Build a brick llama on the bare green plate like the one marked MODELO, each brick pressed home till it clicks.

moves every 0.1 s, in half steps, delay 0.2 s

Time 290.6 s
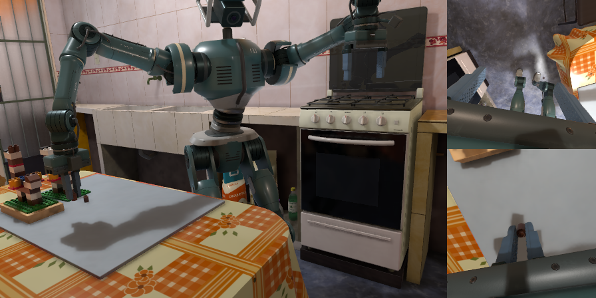C514 R385582477501600499556500583014e391469524 L600515494500600500407501462110e622471565

R441458579
R441458579502496499500
R440460577502496499500
R438460578
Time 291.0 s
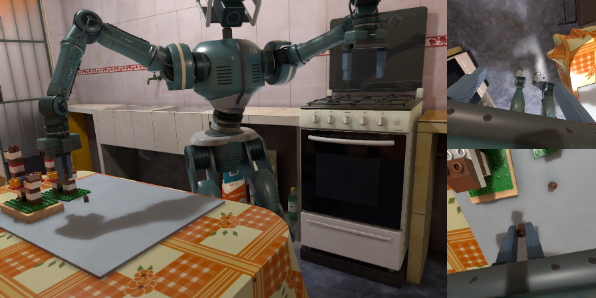C514 R372573493501600499554501584014e391459537 L600515494500600500407501462110e622471565

R441458579501498502500
R443458579500496500500
R442460577e507482551
R440460577502496499500
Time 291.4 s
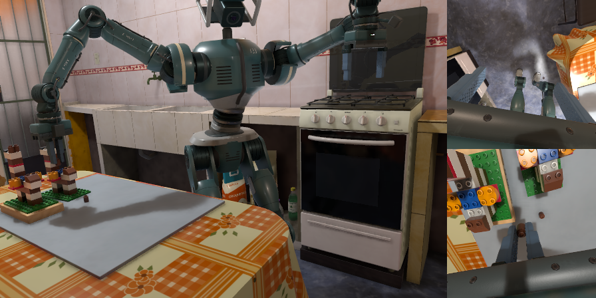C514 R360564510501600499552501585014e390454551 L600515494500600500407501462110e622471565

R442458577
R442458577501496502500
R448470570
R456484558500498500500
